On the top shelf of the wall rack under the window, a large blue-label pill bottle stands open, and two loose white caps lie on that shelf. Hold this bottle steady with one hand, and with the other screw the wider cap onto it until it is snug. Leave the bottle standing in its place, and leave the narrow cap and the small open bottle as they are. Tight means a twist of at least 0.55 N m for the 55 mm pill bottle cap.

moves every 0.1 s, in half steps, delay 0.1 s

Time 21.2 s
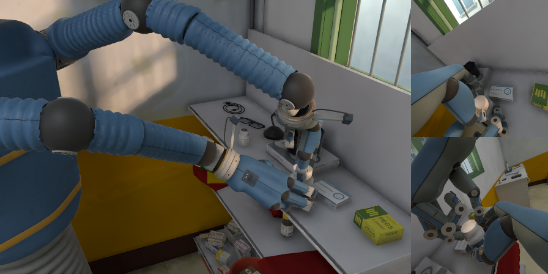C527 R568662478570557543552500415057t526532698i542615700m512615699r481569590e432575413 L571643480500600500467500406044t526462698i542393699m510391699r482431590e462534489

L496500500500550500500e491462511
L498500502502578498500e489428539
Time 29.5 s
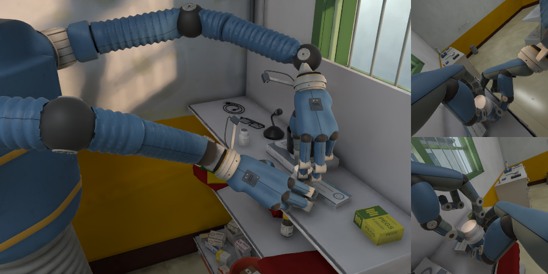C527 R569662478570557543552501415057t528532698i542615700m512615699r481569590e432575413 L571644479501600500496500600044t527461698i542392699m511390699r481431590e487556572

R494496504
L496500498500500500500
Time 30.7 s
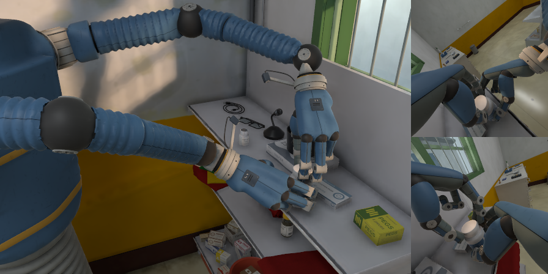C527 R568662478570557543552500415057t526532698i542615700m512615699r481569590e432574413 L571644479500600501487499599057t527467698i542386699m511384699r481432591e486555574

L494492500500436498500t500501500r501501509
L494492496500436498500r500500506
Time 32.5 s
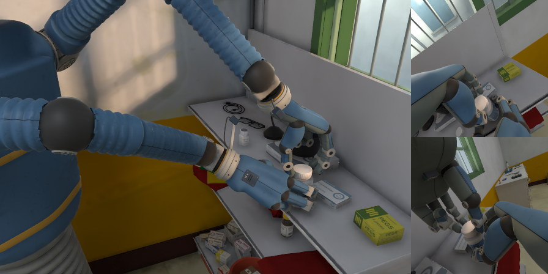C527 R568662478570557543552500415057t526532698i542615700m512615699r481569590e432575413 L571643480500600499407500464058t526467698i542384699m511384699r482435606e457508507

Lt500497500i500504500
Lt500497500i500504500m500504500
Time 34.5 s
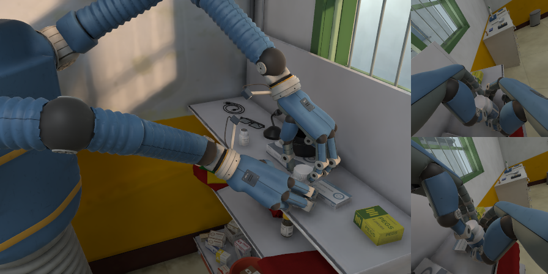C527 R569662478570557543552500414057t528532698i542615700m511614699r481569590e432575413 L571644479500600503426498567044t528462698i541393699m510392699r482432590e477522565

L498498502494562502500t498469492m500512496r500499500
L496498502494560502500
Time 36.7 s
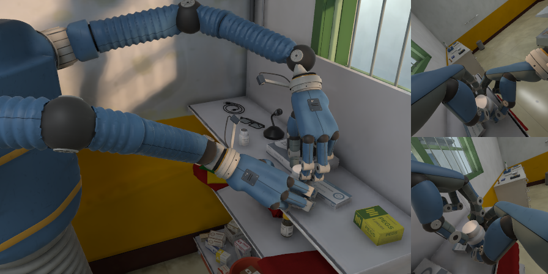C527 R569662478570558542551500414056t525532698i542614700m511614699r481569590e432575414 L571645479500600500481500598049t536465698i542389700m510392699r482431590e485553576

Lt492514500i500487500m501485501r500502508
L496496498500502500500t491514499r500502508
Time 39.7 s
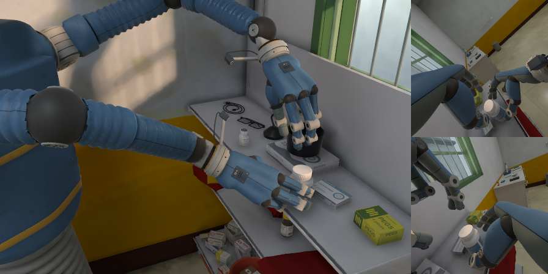C527 R560655474570557543552499415095t526514698i542635699m511635700r481564606e431567405 L561620488523597490467518593076t527476698i542374700m511375700r482435606e471537603

R446454464 L456478525487486483500e460488551
R450458468 L462484523491488485500e465480534
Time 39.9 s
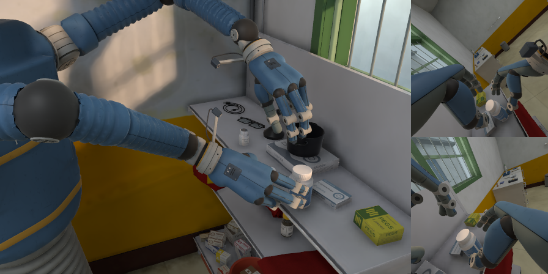C527 R555651470570557543552499415095t526514698i542635699m511635700r481564606e430562400 L558618491531594486463525589076t527476698i542374700m511374700r482435606e464535612

R456462473 L466486522493488487500e474492528
R462468475 L469488518495490490500e482514531
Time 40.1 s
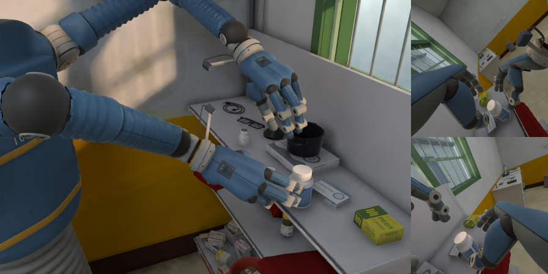C527 R551647467570557543552500415095t526514698i542635699m511635700r481564606e428558395 L555616493536592484461531587076t527476698i542374700m511374700r482435606e460532617

R465472479 L469492514495490492500
R467472482 L471494514495492492500
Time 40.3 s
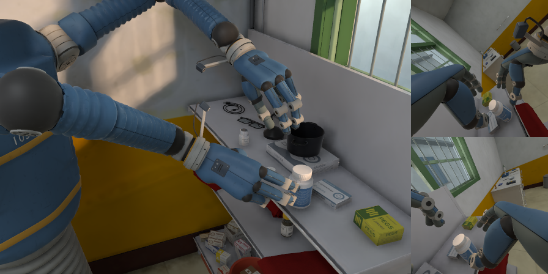C527 R547645465570557543552500415095t526514698i542635699m511635700r481564606e427554392 L553615495541590483459534585076t527476698i542374700m511374700r482435606e457534621

R469474482 L473494512495492492500
R473476482 L479490511495494492500
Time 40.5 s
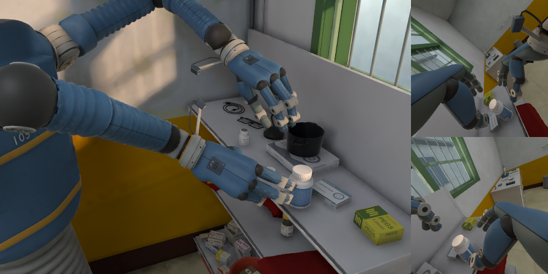C527 R545643464570557543552500415095t526514698i542635699m511635700r481564606e426551390 L551614496544588483458537583076t527476698i542374700m511374700r482435606e455539626

R481484489 L486492505
L492494499
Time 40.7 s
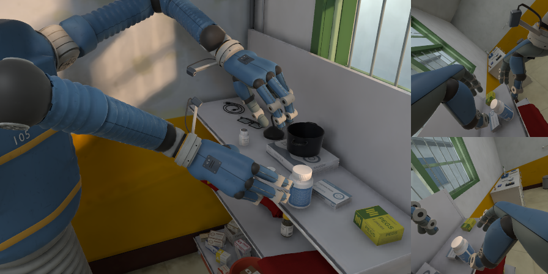C527 R543641463570557543552500415095t526514698i542635699m511635700r481564606e425549387 L549614497546587482457540581076t527476698i542374700m511374700r482435606e453544630

R496496498 L496498498500500500500
hold
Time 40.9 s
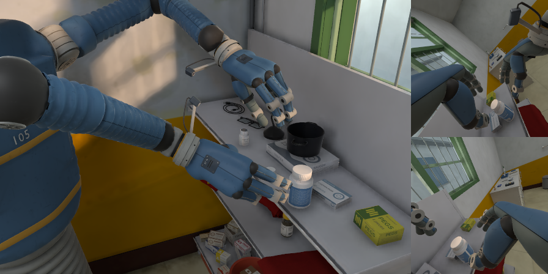C527 R542640462570557543552500415095t526514698i542635699m511635700r481564606e424548386 L549613497547587482457540581076t527476698i542374700m511374700r482435606e453546631

hold
hold
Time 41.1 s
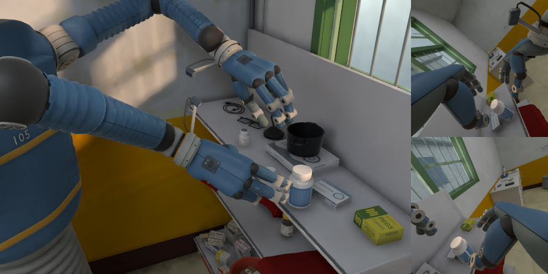C527 R542641462570557543552500415095t526514698i542635699m511635700r481564606e424548386 L549614497547587482457540581076t527476698i542374700m511374700r482435606e453546631

hold
hold
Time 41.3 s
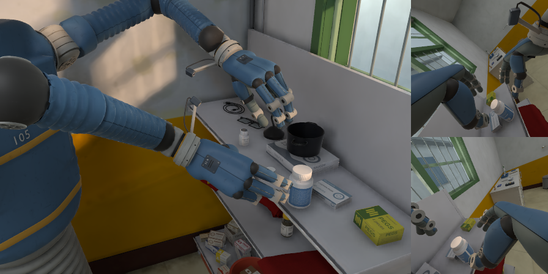C527 R542640462570557543552500415095t526514698i542635699m511635700r481564606e424548386 L549614497547586482457540581076t527476698i542374700m511374700r482435606e453546631

hold
hold
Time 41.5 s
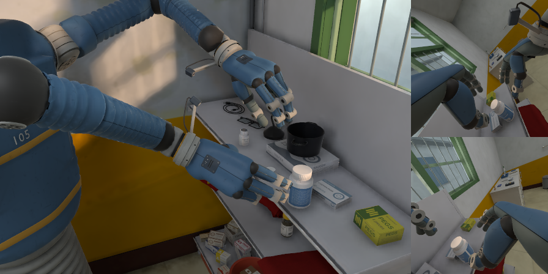C527 R542640462570557543552500415095t526514698i542635699m511635700r481564606e424548386 L549613497547586482457540581076t527476698i542374700m511374700r482435606e453546631

hold
hold
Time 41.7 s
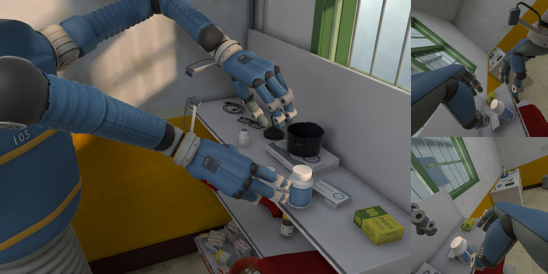C527 R542640462570557543552500415095t526514698i542635699m511635700r481564606e424548386 L549614497547587482457540581076t527476698i542374700m511374700r482435606e453546631

hold
hold
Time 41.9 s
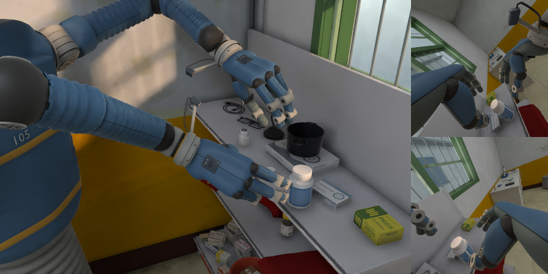C527 R542640462570557543552500415095t526514698i542635699m511635700r481564606e424548386 L549614497547587482457540581076t527476698i542374700m511374700r482435606e453546631

done
